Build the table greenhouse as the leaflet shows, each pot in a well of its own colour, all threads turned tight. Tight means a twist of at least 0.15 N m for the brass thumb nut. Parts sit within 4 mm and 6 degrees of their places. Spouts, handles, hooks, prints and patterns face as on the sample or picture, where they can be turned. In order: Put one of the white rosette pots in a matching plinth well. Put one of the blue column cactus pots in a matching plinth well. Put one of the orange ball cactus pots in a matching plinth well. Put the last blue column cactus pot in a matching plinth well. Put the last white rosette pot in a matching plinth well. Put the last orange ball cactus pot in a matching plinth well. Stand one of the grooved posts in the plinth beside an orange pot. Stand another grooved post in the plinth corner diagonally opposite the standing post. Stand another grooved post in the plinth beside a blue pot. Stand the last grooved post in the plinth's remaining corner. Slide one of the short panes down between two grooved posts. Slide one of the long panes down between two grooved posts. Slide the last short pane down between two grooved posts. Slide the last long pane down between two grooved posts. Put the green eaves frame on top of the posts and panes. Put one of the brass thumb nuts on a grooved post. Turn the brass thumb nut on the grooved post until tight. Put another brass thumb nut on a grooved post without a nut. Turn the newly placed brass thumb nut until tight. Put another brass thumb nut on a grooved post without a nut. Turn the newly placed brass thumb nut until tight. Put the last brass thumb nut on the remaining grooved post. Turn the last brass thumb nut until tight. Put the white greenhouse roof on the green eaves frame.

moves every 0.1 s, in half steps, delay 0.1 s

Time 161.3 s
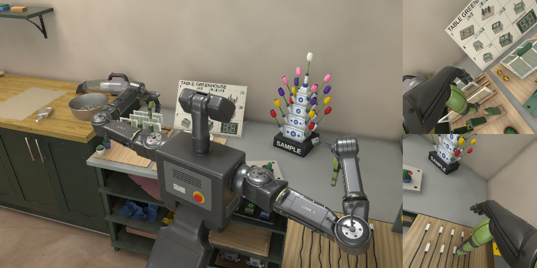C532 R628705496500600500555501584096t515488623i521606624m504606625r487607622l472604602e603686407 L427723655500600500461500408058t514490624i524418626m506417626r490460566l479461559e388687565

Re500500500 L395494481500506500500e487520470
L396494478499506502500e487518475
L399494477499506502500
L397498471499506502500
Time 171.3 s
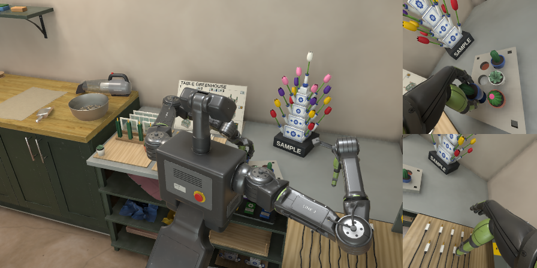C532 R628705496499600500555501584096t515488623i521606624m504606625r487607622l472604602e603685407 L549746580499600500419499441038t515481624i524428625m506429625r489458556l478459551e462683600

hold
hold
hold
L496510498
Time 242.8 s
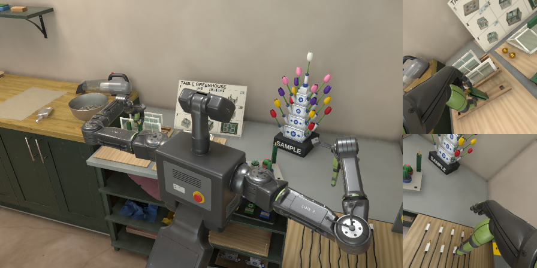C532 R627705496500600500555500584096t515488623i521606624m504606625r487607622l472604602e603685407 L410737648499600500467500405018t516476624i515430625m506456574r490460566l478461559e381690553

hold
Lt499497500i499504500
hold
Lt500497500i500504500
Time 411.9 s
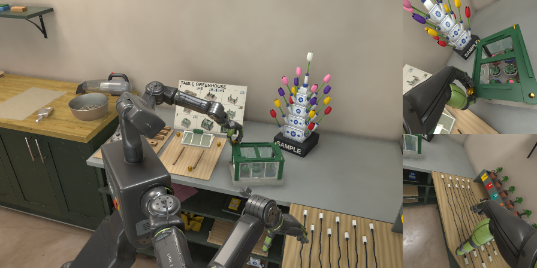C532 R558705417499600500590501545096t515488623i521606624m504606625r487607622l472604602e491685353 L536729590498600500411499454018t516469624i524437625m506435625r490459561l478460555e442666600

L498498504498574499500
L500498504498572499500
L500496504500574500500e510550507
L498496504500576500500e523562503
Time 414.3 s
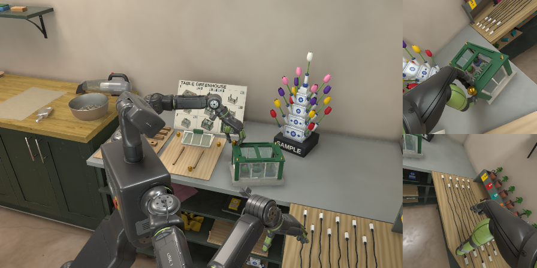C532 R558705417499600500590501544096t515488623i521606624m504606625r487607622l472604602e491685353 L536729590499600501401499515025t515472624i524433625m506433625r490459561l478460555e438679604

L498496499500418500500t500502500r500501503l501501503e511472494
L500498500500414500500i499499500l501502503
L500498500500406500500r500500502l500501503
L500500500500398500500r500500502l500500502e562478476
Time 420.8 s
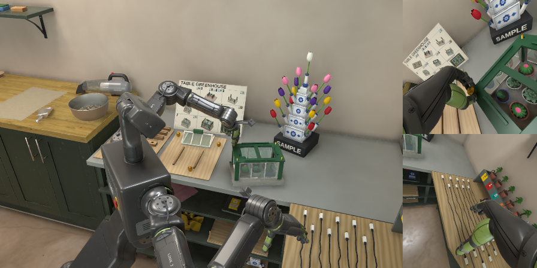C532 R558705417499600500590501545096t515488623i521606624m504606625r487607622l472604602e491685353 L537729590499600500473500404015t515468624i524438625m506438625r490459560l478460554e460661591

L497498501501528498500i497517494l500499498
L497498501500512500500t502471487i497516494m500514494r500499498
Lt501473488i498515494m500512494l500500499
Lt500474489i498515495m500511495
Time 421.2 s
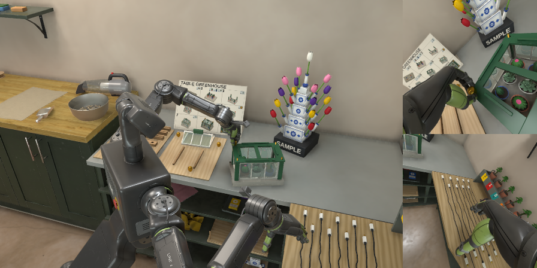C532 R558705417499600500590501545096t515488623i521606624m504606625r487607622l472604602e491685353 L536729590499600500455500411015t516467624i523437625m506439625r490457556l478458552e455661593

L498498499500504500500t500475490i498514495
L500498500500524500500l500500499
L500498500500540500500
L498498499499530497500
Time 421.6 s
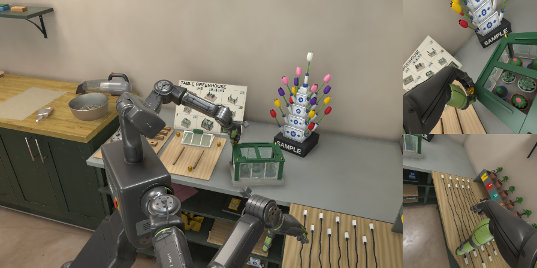C532 R558705417499600500590501545096t515488623i521606624m504606625r487607622l472604602e491685353 L536729590499600501445500416015t517468624i523437625m506439625r490457556l478458551e452662595

L498498499501512498500
L500498500500504500500
hold
Lt498474490
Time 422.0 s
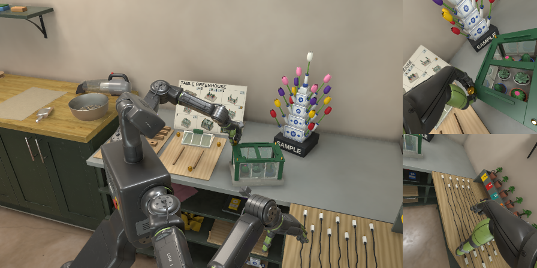C532 R558705417499600500590501544096t515488623i521606624m504606625r487607622l472604602e491685353 L536729590500600501438500422015t517468624i523437625m506439625r490457556l478458551e450662596

L498498499500504500500
L498498499500522500500e482496506
L500498500500540500500
L498498499500532500500
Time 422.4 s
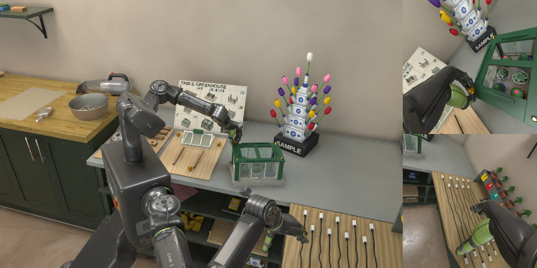C532 R558705417499600500590501545096t515488623i521606624m504606625r487607622l472604602e491685353 L536729590499600501432500426015t516468624i523437625m506439625r490457556l478458551e449662597

Lt498475490
hold
hold
L500498500500524500500
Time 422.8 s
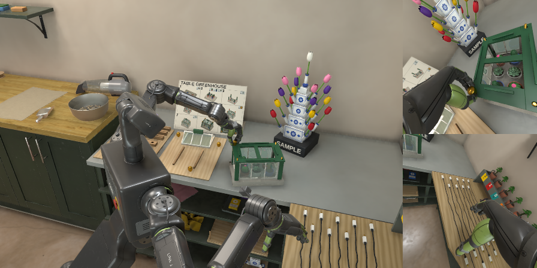C532 R558705417499600500590501544096t515488623i521606624m504606625r487607622l472604602e491685353 L536729590499600501423500436015t516467624i523436625m506439625r490457556l478458551e446663598

L500498500500544500500
L500498500500532500500
L500498500498512499500
Lt497476490i499514495m500509496
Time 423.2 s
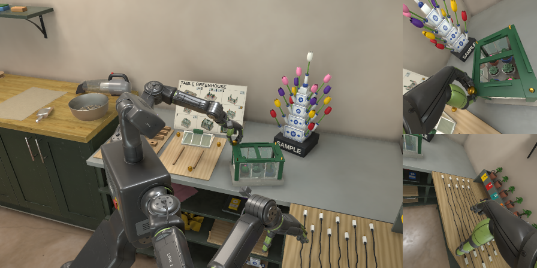C532 R558705417499600500590501545096t515488623i521606624m504606625r487607622l472604602e491685353 L536729590499600501412500453015t516468624i523436625m506440624r490457556l478458551e442665600

hold
L499498497501504498500
L499498497500524500500
L501498498500542500500
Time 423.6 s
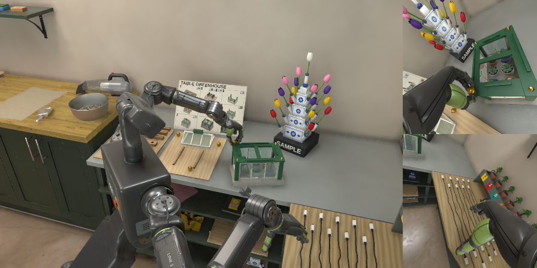C532 R558705417499600500590501545096t515488623i521606624m504606625r487607622l472604602e491685353 L536729590500600500410500456014t516467624i525437625m506440625r490457556l478458551e441666601

L501498498500532500500t496477491i497513496
Le496496500
hold
hold
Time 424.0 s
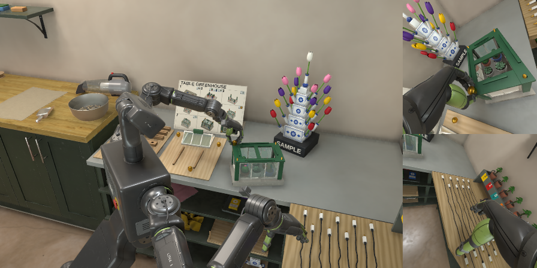C532 R558705417499600500590501545096t515488623i521606624m504606625r487607622l472604602e491685353 L536729590500600500404500473014t517467624i524437625m506440624r490457556l478458551e440666601

Lt496483494i499510497m500506497
Lt498494498i500503499m500502499
Lt500501500i500499500m500499500
Lt500503500i499496500m500497500
Lt499504500i499495500m500495500
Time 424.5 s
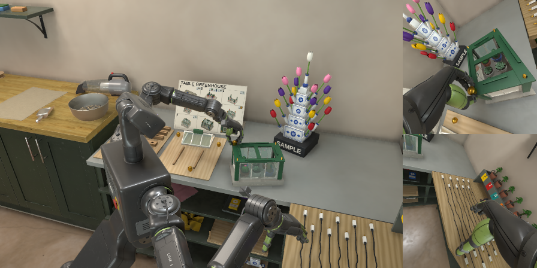C532 R558705417499600500590501545096t515488623i521606624m504606625r487607622l472604602e491685353 L536729590500600500404500473017t518469624i525436625m505439625r490457556l478458551e440666601

Lt498506500i500494500m501492500r500502503l501502504
Li500498500m501492500r500503504l500501503
L497498501500500500500m501495501r500502506l501502505
Lt499501500m500499501l500501503
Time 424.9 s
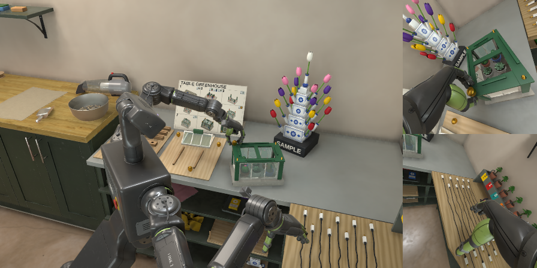C532 R558705417499600500590501544096t515488623i521606624m504606625r487607622l472604602e491685352 L537729589500600500404500473030t516475624i524431625m506430625r490460560l478460554e440666601

hold
Lm500501500r500500502l500500502
Lr500500502
Lr500500502l501500502
L497498501m500501500r500500502l501500502
L495498502500494500500t500495499i499502499m500503499
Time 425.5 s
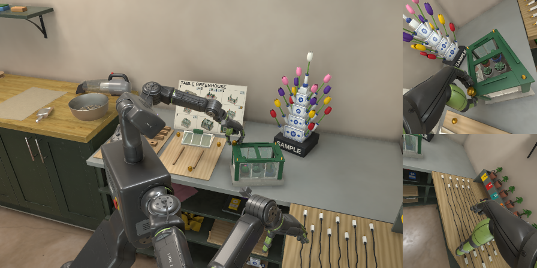C532 R558705417499600500590501544096t515488623i521606624m504606625r487607622l472604602e491685353 L537729590500600500404500473030t515476624i524431625m506430625r490460565l479461558e440666601

L495498502500484500500t500499500i499500500m500501500l500500501
L496500500500452500500e519504495
L498500499500420500500i500499501
L501498498500404500500
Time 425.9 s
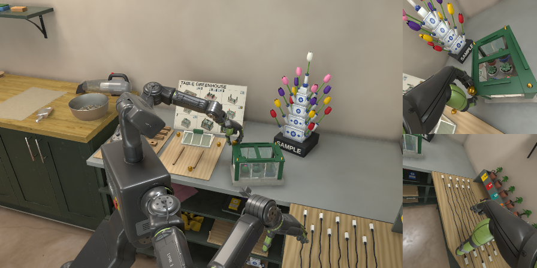C532 R558705417499600500590501545096t515488623i521606624m504606625r487607622l472604602e491685353 L536729590499600500418499442028t515474624i523431625m506432625r490460566l479461559e444666600

L501498498500398500500
L500500500500398500500e582484456
L499498502500398500500
L497498501500398500500e582494446
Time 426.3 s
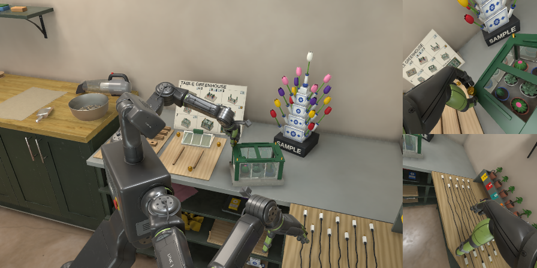C532 R558705417499600500590501545096t515488623i521606624m504606625r487607622l472604602e491685353 L537729590500600500480500402029t515475624i523431626m506432625r490460566l479461559e460663591

L496500498499400502500
L498498499499434502500e552502459
hold
hold
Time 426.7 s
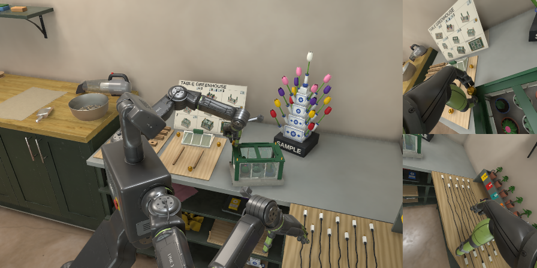C532 R558705417499600500590501544096t515488623i521606624m504606625r487607622l472604602e491685353 L537729590499600500528500404029t515475624i523431626m506432625r490460566l479461559e471663583

L495498502500500500500
Lt500496500i501506500m500505500
L498498499500506500500t500495500
L500498500500516500500i500505500m500505500
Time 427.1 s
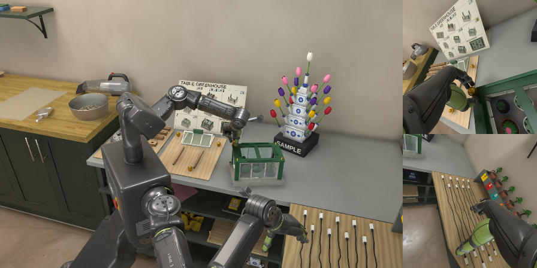C532 R558705417499600500590501544096t515488623i521606624m504606625r487607622l472604602e491685353 L536729590499600500526500404022t515472624i524435626m506435625r490460566l479461559e471663584

L497498501500542500500t500499500m500501500
L497498503501570498500t500498499i499503499m500501499r500500499l500500499
L495498502501586498500r500500497l500500497
L496498500500584500500t499495499i500504499m500503499e435496540
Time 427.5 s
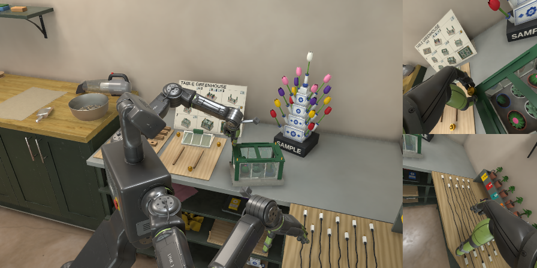C532 R558705417499600500590501545096t515488623i521606624m504606625r487607622l472604602e491685353 L536729590499600500481500402019t516471624i523437626m506437625r490460564l478461558e461663591

L497498501500554500500i500503499m500502500r500500497
L498498499501520498500i500504499l501499498
Lt499497499r499499498
L498498499500500500500
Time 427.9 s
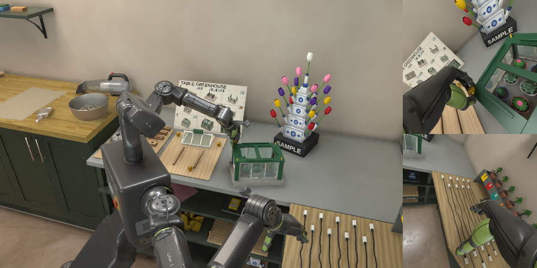C532 R558705417499600500590501545096t515488623i521606624m504606625r487607622l472604602e491685353 L536729590500600501458500409018t515470624i524436626m506439625r490459561l479460555e455662594

L498498499
hold
hold
L499498497500502500500
hold
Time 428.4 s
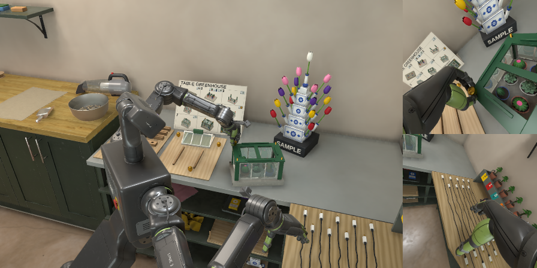C532 R558705417499600500590501544096t515488623i521606624m504606625r487607622l472604602e491685353 L536729590499600501458500409018t515470624i524436626m506439625r490459561l479460555e456662594

hold
L498498499498502499500
Lt500497500m500501499
Li499505499
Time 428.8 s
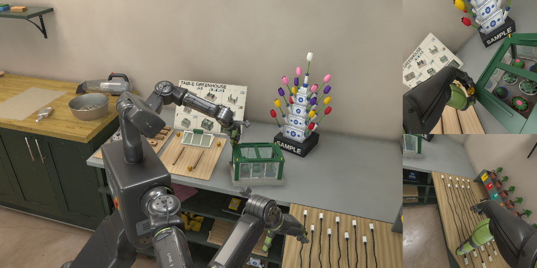C532 R558705417499600500590501545096t515488623i521606624m504606625r487607622l472604602e491685353 L536729590499600500457500410018t515470624i524436626m506439625r490459561l479460555e455662594

Lr500500499l500500499
Lt501494498i499506498m500503499
L499498497t502482494i498512496m500508497
Lt504469487i497518493m499514493r500499499
L499498497500502500500t505462481i496523491m499518491r500499498l500499498
L499498497500506500500
L498498499500522500500t505464482m500518491r500499498l500499498
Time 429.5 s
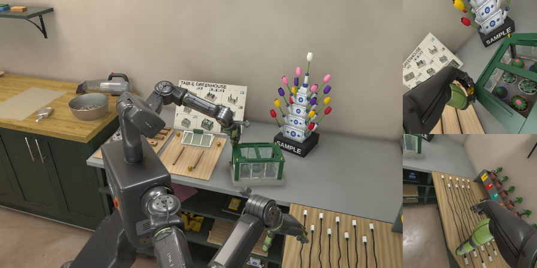C532 R558705417499600500590501545096t515488623i521606624m504606625r487607622l472604602e491685353 L536729590499600500456500410013t515467623i524438625m504440624r490458559l478459553e455662594

L498498499500538500500t505467484i496521492m501517492r500499498
L497496501501530498500t504471487i497519493m502514493l500500499
Lt502477491i498515495m503510496r500499498l500499498
L501498498t498484494i498512496m501507497
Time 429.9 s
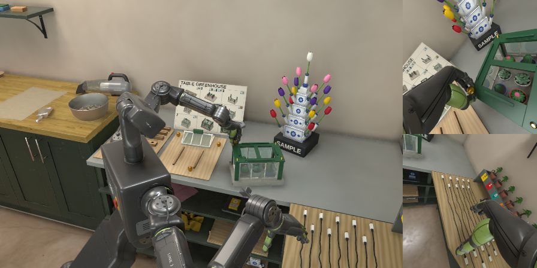C532 R558705417499600500590501545096t515488623i521606624m504606625r487607622l472604602e491685352 L536729590500600500439500421013t518467623i525438626m504441624r490457557l478459551e451664597

Lt497485495m501506497
L501498498500502500500t496487496i497510497m501506498l501500500
L501498498500514500500
L501498498500528500500t497484495i497512496m501507497e482500507
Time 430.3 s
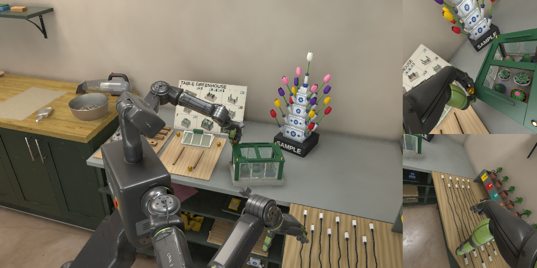C532 R558705417499600500590501545096t515488623i521606624m504606625r487607622l472604602e491685353 L536729590499600501438500422014t517468624i524438626m505441624r490457555l478458550e450664597

L501498498500524500500t497482494
Li498513495
Lt494481493
hold
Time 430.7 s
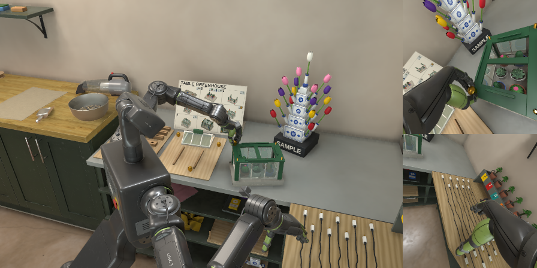C532 R558705417499600500590501544096t515488623i521606624m504606625r487607622l472604602e491685353 L536729590499600501429500430014t519468624i524438626m505441624r490457555l478458550e448664598

Lt494479492i497514495m501507496
L500498496500514500500t494478491i497515495m501508496
L502498496500528500500t494477491
L502498496498524499500m500509496
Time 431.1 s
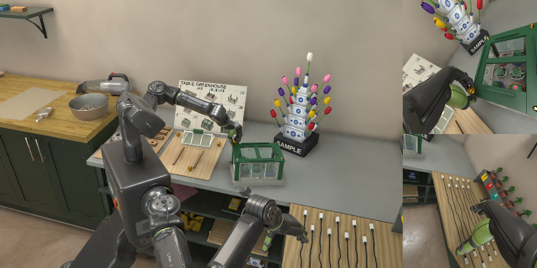C532 R558705417499600500590501545096t515488623i521606624m504606625r487607622l472604602e491685353 L536729590499600501423500437014t519468624i524437626m506441624r490457555l478458550e446665599

Lt493477491
L500498496501504498500m500508496
Lt492478491
L500498496500502500500t491479492
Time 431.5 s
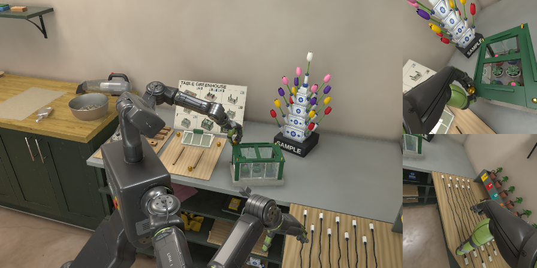C532 R558705417499600500590501545096t515488623i521606624m504606625r487607622l472604602e491685353 L536729590500600501420500440014t519468624i524437626m505441624r490457555l478458550e445665599

hold
hold
L502498496500516500500
L502498496500530500500t490480492i498515495m501507497
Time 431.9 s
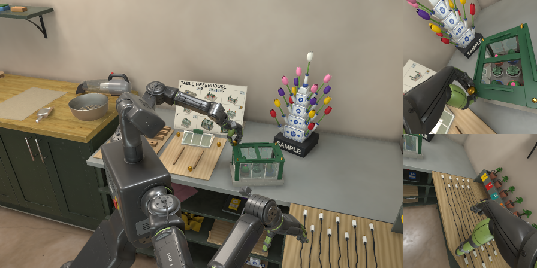C532 R558705417499600500590501545096t515488623i521606624m504606625r487607622l472604602e491685353 L536729590500600501419500441014t518468624i524437626m505441624r490457555l478458550e445665599

L500498496500524500500
hold
Li497514495
Lt490481493i497513496
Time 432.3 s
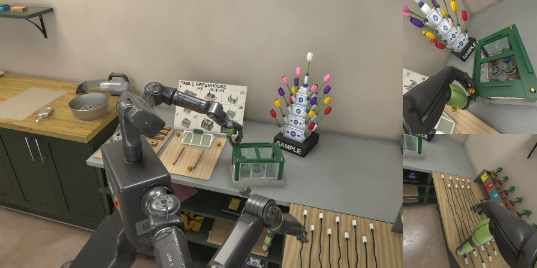C532 R558705417499600500590501545096t515488623i521606624m504606625r487607622l472604602e491685353 L536729590499600501413500451014t518468624i525437626m505441624r490457555l478458550e443666600

Lt494485495i498511497m500505498
Lt497494498i499504499m500502499
Lt500501500i500499500m500499500
Lt500503500i500497500m500497500
Lt499505500i500496500m500495500
Lt497507500i500494499m501491500r500501502l500501501
Lt497504500i499496499m501490501r500502506l501502505
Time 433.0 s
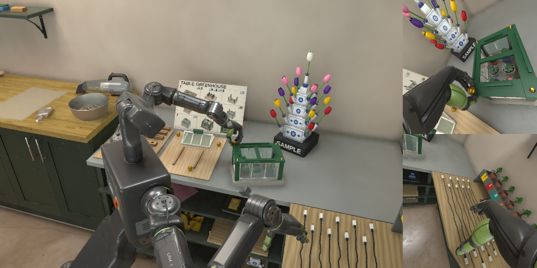C532 R558705417499600500590501545096t515488623i521606624m504606625r487607622l472604602e491685353 L536729590499600501412500452020t519471624i525434626m505439624r490457555l478458550e443666600

Li499499500m502493501r500502504l501503505
Lm501498501r500501506l500502505
Lt499500500i500501500m500501500r500501505l500500503
Lr500501505l500500503
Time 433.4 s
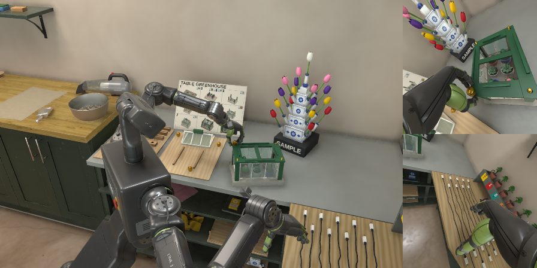C532 R558705417499600500590501544096t515488623i521606624m504606625r487607622l472604602e491685352 L537729589499600501412500452031t516475624i524431626m507429625r490459562l478461556e443666600

Lr500500502
Lr500500501l500500502
Lt500501500i500499500
L497484501
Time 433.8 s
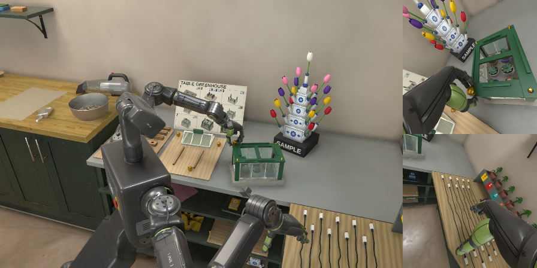C532 R558705417499600500590501545096t515488623i521606624m504606625r487607622l472604602e491685352 L537729589499600501412500452030t515475624i524431625m506430625r490460566l478461559e443666600

L496466500e493482497
L485448500500506500500e481478498
L468442497500510500500e464482504
L444464494500520500500e437502515
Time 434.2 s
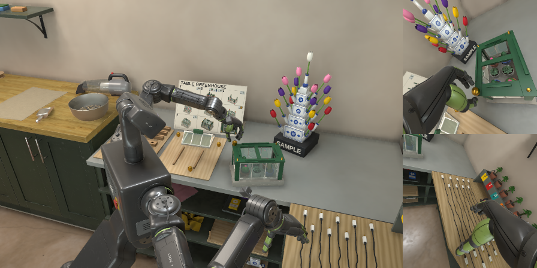C532 R558705417499600500590501545096t515488623i521606624m504606625r487607622l472604602e491685353 L535721589499600501411500455031t515476624i524430625m506430625r490460566l478460559e441664600

L421498490500528500500e418520519
L413530491500530500500e409534520
L414546492500532500500
L419554492499532502500
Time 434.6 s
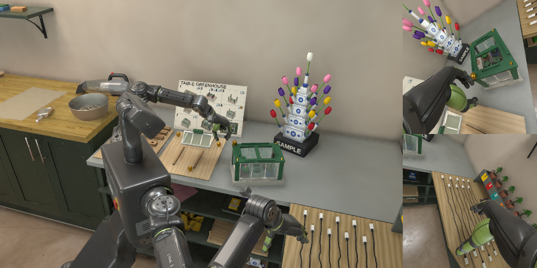C532 R558705417499600500590500545096t515488623i521606624m504606625r487607622l472604602e491685353 L516724587500600501403500476031t515476624i524430625m506430625r490460566l478460559e420669604

L423558491499528502500
L423558491500528500500
L421560490500528500500
L421560490499528502500
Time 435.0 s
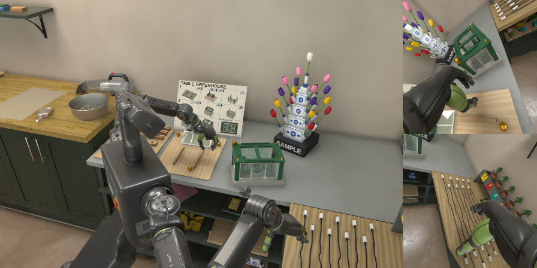C532 R558705417499600500590501545096t515488623i521606624m504606625r487607622l472604602e491685353 L500737584500600501400500498031t515476624i524430625m506430625r490460566l478460559e402681604

L425562492499528502500
L435560494499526502500
L443556495499522502500
L462546497500514500500
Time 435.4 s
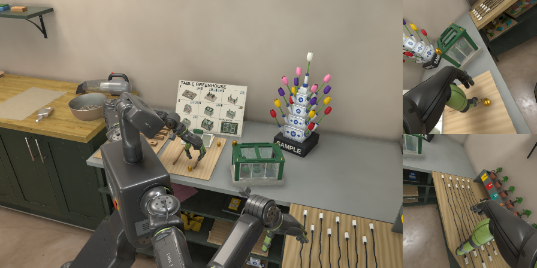C532 R557705417499600500590500544096t515488623i521606624m504606625r487607622l472604602e491685353 L485749582500600500401500517031t515476624i524430625m506430625r490460566l478460559e388688600

L477538499500508500500
L489522500
hold
L502500501
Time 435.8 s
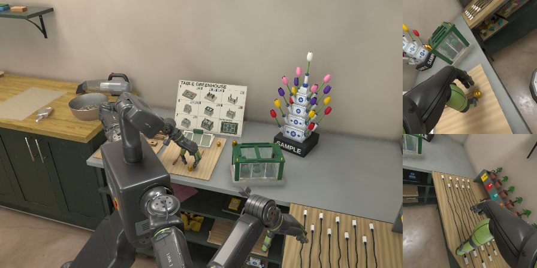C532 R558705417499600500590500544096t515488623i521606624m504606625r487607622l472604602e491685353 L482755582500600500402500520031t515476624i524430625m506431625r490460566l478460559e386690598

hold
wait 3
L504500502
hold
hold
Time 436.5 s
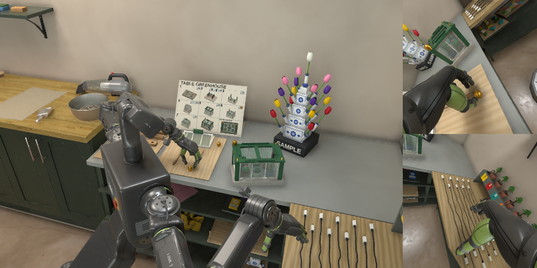C532 R558705417499600500590500545096t515488623i521606624m504606625r487607622l472604602e491685353 L482755582500600500402500520031t515476624i524430625m506431625r490460566l478460559e387689599

hold
L496514498
L494530499497500501500
L496536500
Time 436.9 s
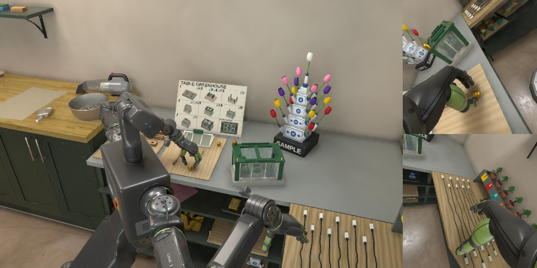C532 R558705417499600500590500545096t515488623i521606624m504606625r487607622l472604602e491685353 L481758582499600500402500520031t515476624i524430625m506431625r490460566l478460559e387689599

L499532502
L502520501
hold
hold
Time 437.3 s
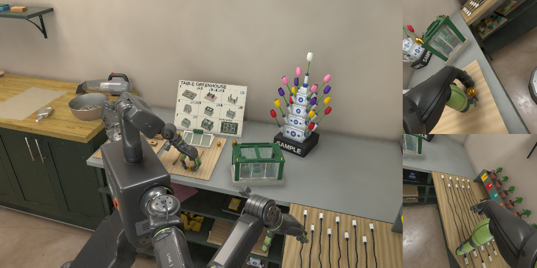C532 R558705417499600500590500545096t515488623i521606624m504606625r487607622l472604602e491685353 L481763582499600499402499520031t515476624i524430625m506431625r490460566l478460559e389689600

hold
Lt500496500i500505500m500504500
hold
Lt500496500i500505500m500504500
Lt500497500i500505500m500504500
Lt500497500i500505500m500504500
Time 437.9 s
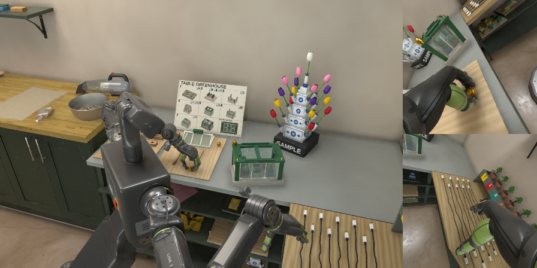C532 R558705417499600500590500545096t515488623i521606624m504606625r487607622l472604602e491685353 L481763582499600499402499520023t515473624i524435625m506434625r490460566l478460559e388689600

Lt500497500i500506500m500504500
Lt500501500i499500500m500505500
Lt500498499i499502499m500500499
Lt501492498i499504498m500501499r500500499l501500499
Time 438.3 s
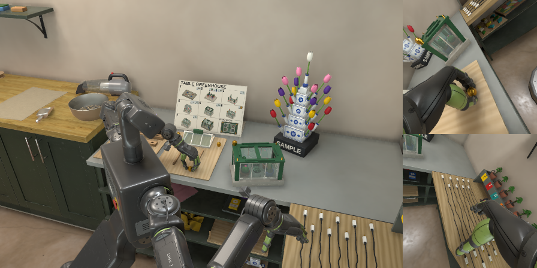C532 R558705417499600500590500545096t515488623i521606624m504606625r487607622l472604602e491685353 L481763582499600499402499520019t515473625i524439626m506438626r490460566l478460559e388689600

Lt501488497i499506498m500502498r500500497l501500497
L499490502t501491498i500504499m500503499
L500472500r500500497l501500497
L506450501500496500500i499505499r500500497l500500498
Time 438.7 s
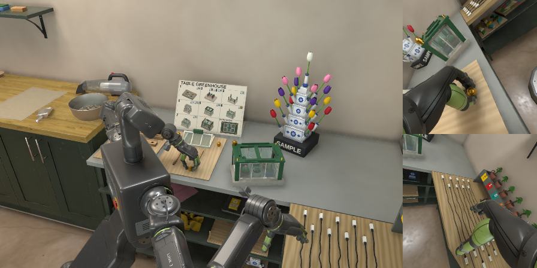C532 R558705417499600500590501545096t515488623i521606624m504606625r487607622l472604602e491685353 L481761582499600499402499520018t515471624i524439625m506438625r490460563l479460557e387689599

L515432500500488500500l500500498
L524426499500478500500t501492498r500500497l500500498
L535432500500470500500t501490498i499506498m500504498l500499498
L544442499500466500500t501489497m500505498r500499497l500499498
